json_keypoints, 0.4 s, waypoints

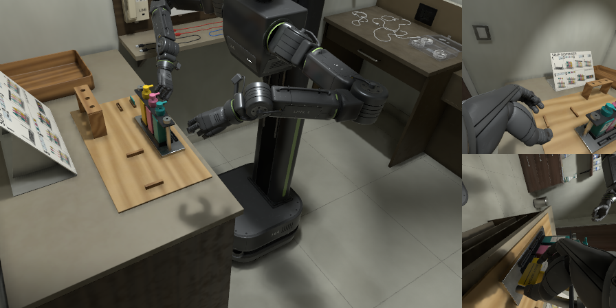R 405 -124 881, 58 0 -81, -2 100 -1, 27, tips 12 11 105, 12 64 105, 5 37 54, -9 34 48, -18 34 44. L 441 296 1060, 0 -65 -76, -100 -1 0, 36, tips 12 -15 104, 20 -63 106, 5 -63 106, -9 -34 56, -18 -33 50. Base. Camera 818 1045 1698, -41 -63 -66, -86 51 4
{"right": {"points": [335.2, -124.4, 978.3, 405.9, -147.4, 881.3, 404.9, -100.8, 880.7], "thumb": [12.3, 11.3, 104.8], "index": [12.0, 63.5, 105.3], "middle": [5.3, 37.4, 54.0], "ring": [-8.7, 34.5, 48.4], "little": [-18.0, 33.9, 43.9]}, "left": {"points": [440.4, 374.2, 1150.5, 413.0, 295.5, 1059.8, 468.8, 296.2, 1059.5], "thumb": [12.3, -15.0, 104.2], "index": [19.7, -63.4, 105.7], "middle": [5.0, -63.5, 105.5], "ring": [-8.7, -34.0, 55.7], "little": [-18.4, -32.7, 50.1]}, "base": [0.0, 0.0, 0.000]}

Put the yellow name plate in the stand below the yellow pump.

{"right": {"points": [345.5, -77.5, 961.0, 416.4, -92.4, 864.0, 415.7, -61.1, 863.8], "thumb": [12.7, 19.1, 104.2], "index": [13.3, 55.7, 104.2], "middle": [5.3, 36.9, 54.4], "ring": [-8.4, 34.2, 48.7], "little": [-17.7, 33.9, 43.8]}, "left": {"points": [439.9, 374.8, 1150.6, 412.5, 296.0, 1059.9, 468.3, 296.6, 1059.7], "thumb": [12.8, -14.3, 105.0], "middle": [5.0, -64.2, 105.5], "little": [-18.2, -32.7, 50.2]}}
